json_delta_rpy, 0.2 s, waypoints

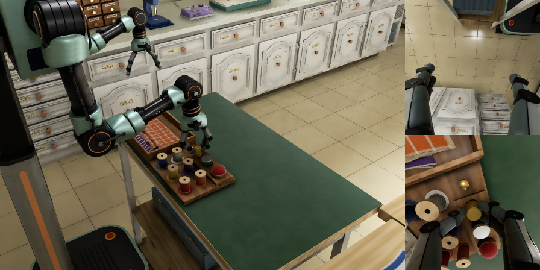R 423 -254 57, 9 -2 -100, 96 -26 9, 17, tips 0 -18 146, 12 16 146, -12 18 147. L 505 338 118, 0 0 -100, -100 0 0, 126, tips 0 75 145, 12 -74 147, -12 -74 146. Base. Camera -117 -1169 827, 44 71 -56, 84 -54 -2

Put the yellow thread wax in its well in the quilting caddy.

{"right": {"position": {"x": -0.4, "y": 0.1, "z": -4.8}, "grip": 0.02, "thumb": {"thumb_x": 0.0, "thumb_y": 8.8, "thumb_z": -3.0}, "index": {"index_x": 0.0, "index_y": -5.0, "index_z": -1.4}, "middle": {"middle_x": 0.0, "middle_y": -6.7, "middle_z": -2.0}}, "left": {"position": {"x": 0.0, "y": -0.2, "z": 0.0}, "rotation": {"roll": -0.3, "pitch": 0.3, "yaw": 0.0}, "thumb": {"thumb_x": 0.0, "thumb_y": 0.1, "thumb_z": -0.1}, "index": {"index_x": 0.0, "index_y": 0.1, "index_z": 0.1}, "middle": {"middle_x": 0.0, "middle_y": 0.1, "middle_z": 0.1}}, "base": {"forward": 0.2, "left": 0.1, "turn_left": 0.0}}
